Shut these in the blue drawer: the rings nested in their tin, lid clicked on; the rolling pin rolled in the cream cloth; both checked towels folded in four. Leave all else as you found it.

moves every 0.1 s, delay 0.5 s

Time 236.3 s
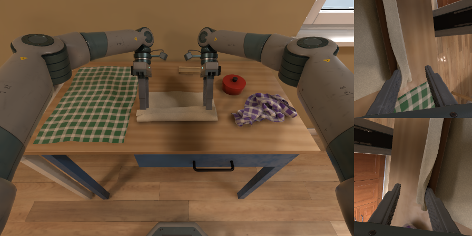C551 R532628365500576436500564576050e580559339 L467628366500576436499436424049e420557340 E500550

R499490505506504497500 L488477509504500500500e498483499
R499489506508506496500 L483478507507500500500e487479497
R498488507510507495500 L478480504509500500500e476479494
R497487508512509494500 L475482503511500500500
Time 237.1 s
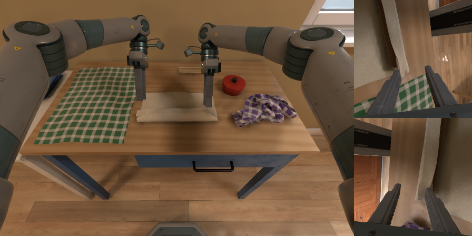C551 R532625368500580440506559580050e581551339 L463618371500579439499439421049e418547339 E500550

R489487503515512495500 L472486500511500500500
R487487501515513495500 L472488498512500500500
R487488501516514496507 L472488497512500500500
R487489500516514496500 L471490496511500500500
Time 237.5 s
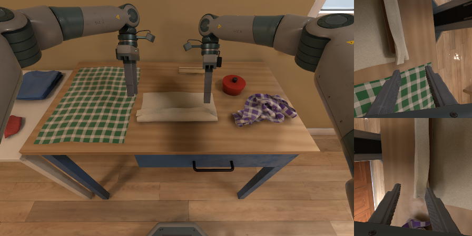C551 R531621370500587451517549586050e585545338 L456614372500586448499448414049e409542337 E500550

R486490500516514497506 L471490496511499500500
R485491499517515498500 L471492495511500500500e468490478
R485492499517516499506e501476494 L471492494511500500500
R485493498518516499500e500476494 L471493493511500500500
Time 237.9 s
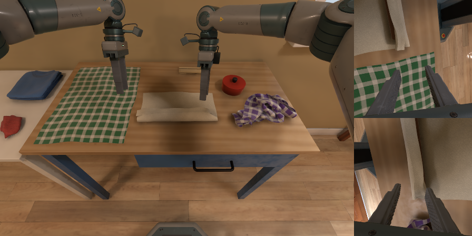C551 R527616372500595468533531589051e589536336 L446609372500592461499461408049e393535329 E500550

R485494497518516499507e498477494 L471493492511500500500
R485496496518516500500e497480495 L471494492511500500500
R485498496518516501506e495483496 L472494493511500500500
R485499496518516503500e493483496 L474495493510500500500
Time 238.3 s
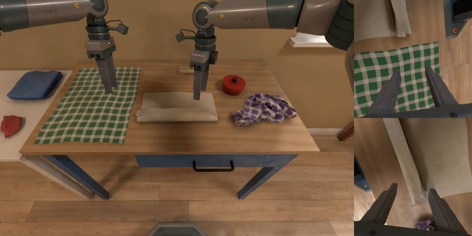C551 R522614372500599486549512587070e591528334 L436606371500596473499473404049e382531322 E500550

R485500495518516504506 L476495494510500500500
R485500495518516504500 L480495494508500500500
R485501494518516505506 L484496495507500500500
R486501495518515505500 L489497496
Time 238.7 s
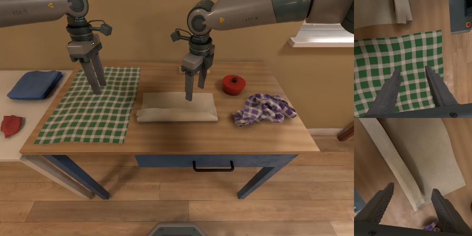C551 R517612372501600506564495577083e591520332 L427605369500599486499486401049e371529313 E500550

R486502495518515506507 L493498497503500500500
R487502495518514507500 L497498498
R487503495518514508506 L499498499
R487505496518513508500
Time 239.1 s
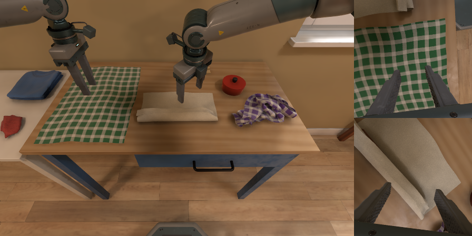C551 R513612371501597524575484564088e589516331 L420603368500600495499495400049e364530306 E500550

R487507497518513509506e476515510
R488509498518512509500e475519511
R490509500518511510506
R492510501517510510500
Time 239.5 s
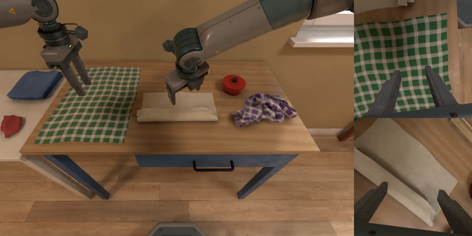C551 R508613370501590543586477546101e583514331 L416603367501600499499499400049e361530303 E500550

R494511502517510510507
R495513503517509510500
R497513504516508510500e482535510
R497512505516507510500
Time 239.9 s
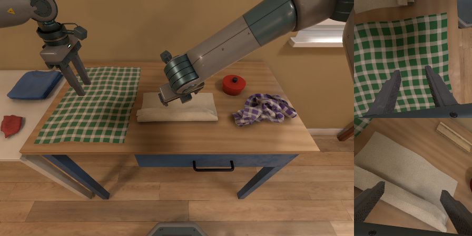C551 R504616369501579562594478526120e574519335 L416603367501600500499500400049e361530303 E500550

R499510505515507509500
R499510504515506509500
R500508504514505508500
R500507503513504507500
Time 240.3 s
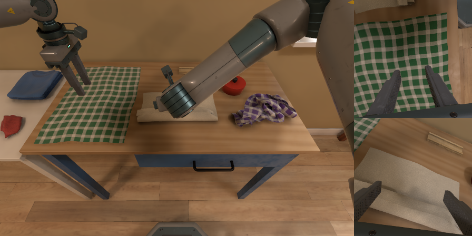C551 R501620370500566575598485512126e569530339 L416603367501600500499500400049e361530303 E500550

R500505503513503505500e488524503
R501504502512502503500e485521501
R501503502511501502500e487516501
R500502501508500501500
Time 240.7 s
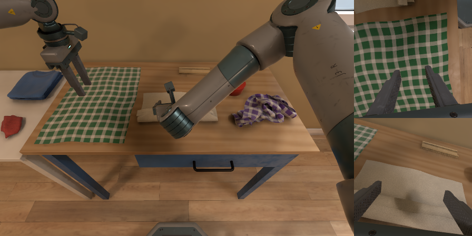C551 R501624372500552585600494503126e564541341 L416603367501600500499500400049e361530303 E500550

R500500500506500500500
R501500499
hold
hold
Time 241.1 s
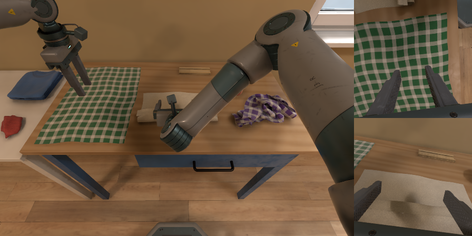C551 R501626373501540592600500500126e560548342 L416603367500600500499500400049e361530303 E500550

hold
hold
hold
R502499500 L502498498
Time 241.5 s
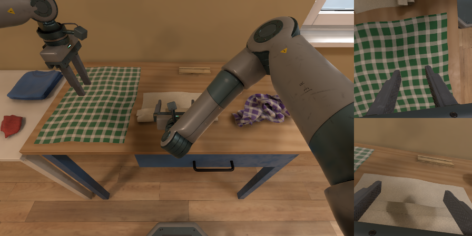C551 R500626374501534594600500499126e558550342 L416603367501600500499500400049e361530303 E500550

hold
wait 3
R501500499 L501499499
R501502498
R501504498
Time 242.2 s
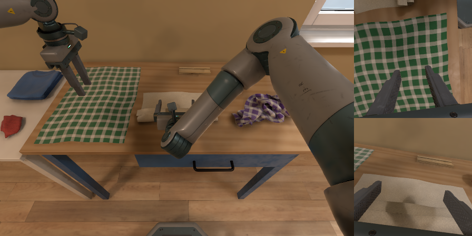C551 R501626374501534594600500499126e558550342 L417603367501600500499500400049e361530303 E500550

R501506497
R501508497
R501509497
R501509497
R501508497e495504500
R501507498e494501500
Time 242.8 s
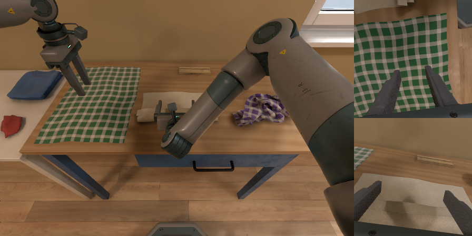C551 R501627374501534594600500499126e558551342 L417603367501600500499500400049e361530303 E500550

R500505498
hold
hold
hold
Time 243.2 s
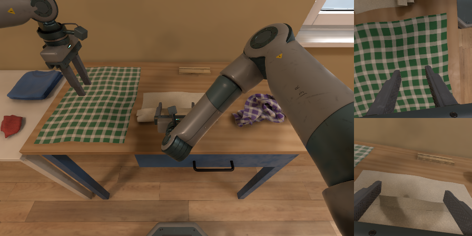C551 R501630373501534594600500499126e557554342 L417603367501600500499500400049e361530303 E500550

hold
R501500499
hold
R501501503
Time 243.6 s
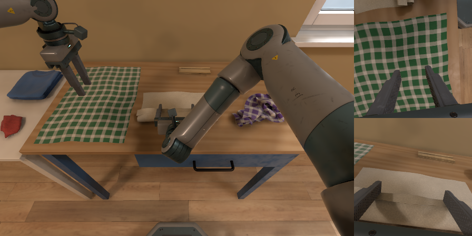C551 R501632373501534594600500499126e556554342 L417603367501600500499500400049e361530303 E500550

R501502508e501497500
R501503512e501496501
R501503513e500496500
R501503514e501496500
R501503514e501497500
R501504514e500497500
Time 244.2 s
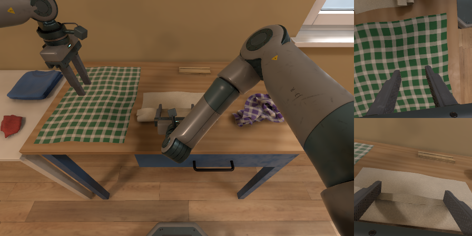C551 R501632374501534594600500499126e556554342 L417603367501600500499500400049e361530303 E500550

R501504514e500497500
R501503513e499495500
R501503513
R501503513
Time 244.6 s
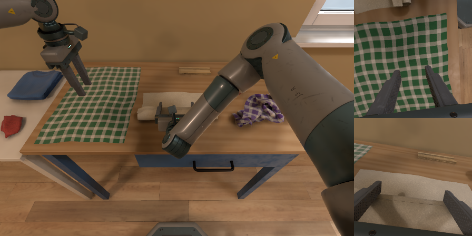C551 R501633378501534594600500499126e556553342 L417603367501600500499500400049e361530303 E500550

R501503514
R501504514e499498500
R501504514
R501504514
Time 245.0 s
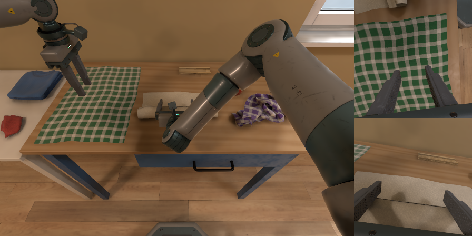C551 R501634384501534594600500499126e556551342 L417603367501600500499500400049e361530303 E500550

R501504513
R501503509
hold
hold
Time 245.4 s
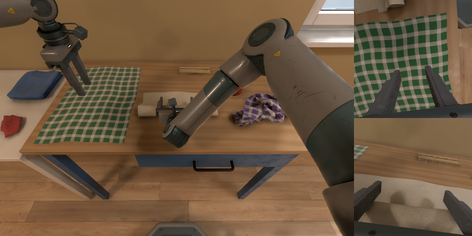C551 R501635388501534594600500499126e556551342 L417603367501600500499500400049e361530303 E500550

hold
hold
R501502504e497498500
R501502510e498499500
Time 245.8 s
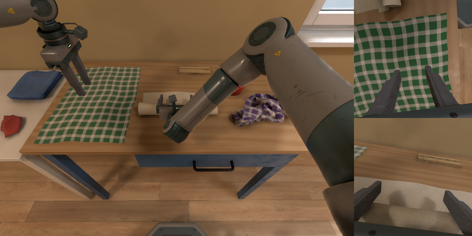C551 R501636392501534594600500499126e557550342 L417603367501600500499500400049e361530303 E500550

R501503514e498499500
R501503515e498500500
R501503515e498500500
R501502515
R501501515
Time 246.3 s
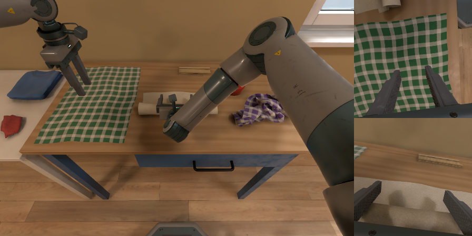C551 R501636393501534594600500499126e556550342 L417603367501600500499500400049e361530303 E500550

R501501515
R501501516e499502500
R501501516e499502500
R501501516e499502500
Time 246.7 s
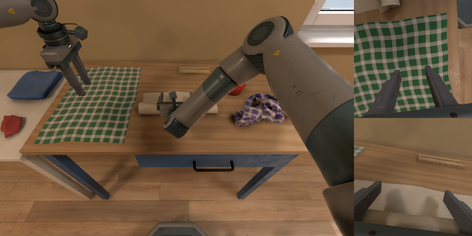C551 R501637399501534594600500499126e556550342 L417603367501600500499500400049e361530303 E500550

R501501515e498502500
R501502515e499503500
R501501515e498503500
R501501516e498504500
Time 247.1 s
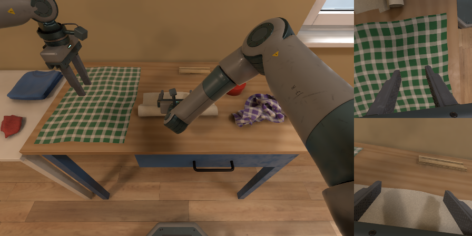C551 R501638404501534594600500499126e556550342 L417603367500600500499500400049e361530303 E500550

R501501515e499504500
R501501511e498504500
hold
hold
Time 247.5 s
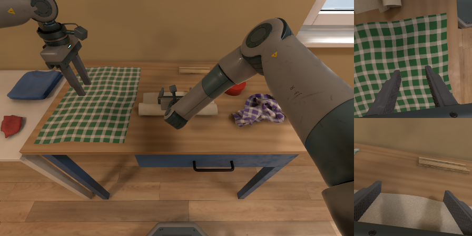C551 R501639409501534594600500499126e555551342 L417603367501600500499500400049e361530303 E500550

hold
hold
hold
R501493499
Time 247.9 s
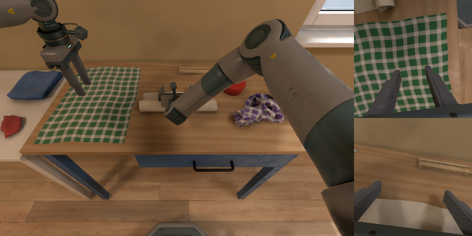C551 R501640413501534594600500499126e555551341 L417603367501600500499500400049e361530303 E500550

R501487498501500500500
R501478493502500500500
R501474485503500500500
R500476475e500484499
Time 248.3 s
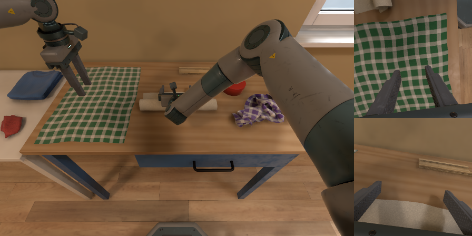C551 R501640414501534594600500499126e555551342 L417603367501600500499500400049e361530303 E500550

R501480467503500500500e498488499
R501484463503500500500e496492499
R501488461504500500500e494497499
R501491460504500500500e490500499
